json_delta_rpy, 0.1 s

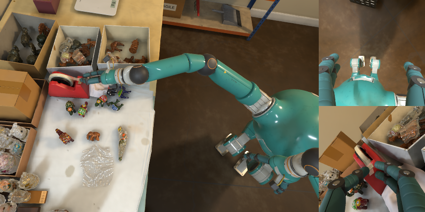R 706 -766 91, 64 -67 -38, -72 -35 -60, 10, tips 0 -13 145, 12 13 146, -12 13 146. L 436 -56 131, 0 0 -100, 0 -100 0, 126, tips 0 75 145, 12 -74 147, -12 -74 147. Camera 830 -296 825, -35 -24 -91, -75 65 12

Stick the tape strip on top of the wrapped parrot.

{"right": {"grip": 0.10}}
